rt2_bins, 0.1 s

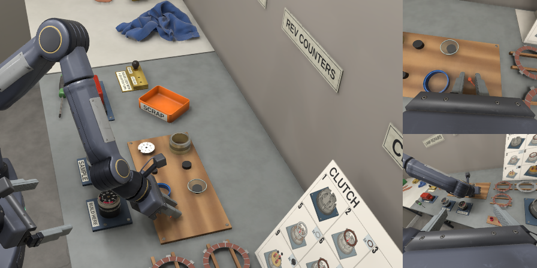R 275 -191 248, 68 56 -48, 51 -83 -24, 110. L 543 -21 18, 66 12 -75, 18 -98 0, 24. Camera 400 -949 1044, 16 75 -64, 98 -18 4

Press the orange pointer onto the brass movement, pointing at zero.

0 128 128 128 128 128 128 0 128 128 128 128 128 128 241
